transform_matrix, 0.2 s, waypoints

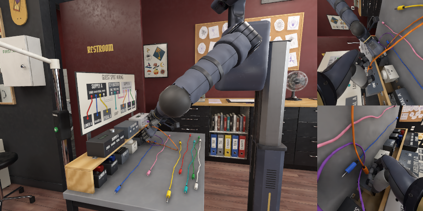R 573 -137 30, 73 -17 -66, 2 97 -23, 0, tips 18 38 106, 20 49 104, 7 44 70, -10 41 63, -22 40 57. L 494 4 162, 73 -7 -68, 2 100 -9, 3, tips 17 -34 106, 18 -59 108, 6 -45 62, -10 -43 56, -22 -41 51. Base. Camera 194 898 435, 25 -96 -16, -97 -25 -3
right matrix: -0.684 0.017 0.729 0.573 -0.153 0.974 -0.166 -0.137 -0.713 -0.225 -0.664 0.030; gripper: 0.000; thumb: 0.018 0.038 0.106; index: 0.020 0.049 0.104; middle: 0.007 0.044 0.070; ring: -0.010 0.041 0.063; little: -0.022 0.040 0.057
left matrix: -0.683 0.018 0.730 0.494 -0.051 0.996 -0.072 0.004 -0.729 -0.087 -0.679 0.162; gripper: 0.003; thumb: 0.017 -0.034 0.106; index: 0.018 -0.059 0.108; middle: 0.006 -0.045 0.062; ring: -0.010 -0.043 0.056; little: -0.022 -0.041 0.051
base: 0.000 0.000 0.000

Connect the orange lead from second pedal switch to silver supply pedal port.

right matrix: -0.683 0.014 0.731 0.575 -0.156 0.974 -0.164 -0.141 -0.714 -0.226 -0.663 0.023; gripper: 0.001; thumb: 0.018 0.043 0.103; index: 0.020 0.049 0.106; middle: 0.007 0.043 0.071; little: -0.021 0.040 0.058
left matrix: -0.684 0.017 0.729 0.496 -0.051 0.996 -0.071 0.003 -0.727 -0.086 -0.681 0.161; gripper: 0.001; thumb: 0.017 -0.038 0.104; index: 0.019 -0.053 0.105; middle: 0.006 -0.045 0.063; ring: -0.010 -0.043 0.055; little: -0.021 -0.041 0.051
